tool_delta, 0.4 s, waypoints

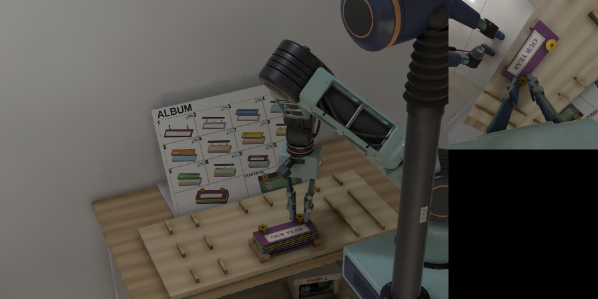R 134 1123 1489, 0 100 -1, -95 0 30, 21. Base. Camera 1214, -3 53 85, 100 5 0

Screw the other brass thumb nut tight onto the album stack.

R501499501500500602494 B500500500
